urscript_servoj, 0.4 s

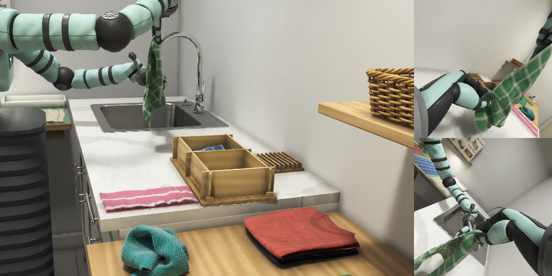R joints 82 41 -44 76 137 -90 -10, 511 -26 358, 1 21 -98, 3 98 21, 0, tips 12 35 105, 18 44 106, 4 43 106. L joints 39 30 -26 82 122 -57 36, 517 34 195, -36 -91 -22, -93 36 2, 0, tips 11 -32 105, 19 -42 105, 2 -40 106. Torso joints 361. Base. Camera 167 -1450 443, 33 90 -27, 94 -34 3
servoj([1.4377, 0.7083, -0.7668, 1.3262, 2.3995, -1.5669, -0.1729]) # right
rq_move(255) # right
set_thumb([0.012, 0.035, 0.105]) # right
set_index([0.018, 0.044, 0.106]) # right
set_middle([0.004, 0.043, 0.106]) # right
servoj([0.6788, 0.5297, -0.4535, 1.4368, 2.1325, -1.0034, 0.6241]) # left
rq_move(255) # left
set_thumb([0.011, -0.032, 0.105]) # left
set_index([0.019, -0.042, 0.105]) # left
set_middle([0.002, -0.040, 0.106]) # left
set_torso([0.361])
set_base([0.000, 0.000, 0.0000])

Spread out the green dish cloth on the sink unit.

servoj([1.4126, 0.7790, -0.7868, 1.4271, 2.2172, -1.4071, -0.0185]) # right
set_thumb([0.014, 0.048, 0.101]) # right
set_index([0.017, 0.035, 0.102]) # right
set_middle([0.004, 0.038, 0.104]) # right
servoj([0.7483, 0.6429, -0.5209, 1.5136, 1.9416, -0.9521, 0.7676]) # left
set_thumb([0.013, -0.044, 0.101]) # left
set_index([0.017, -0.034, 0.102]) # left
set_middle([0.003, -0.036, 0.104]) # left
set_base([0.000, 0.000, 0.0001])
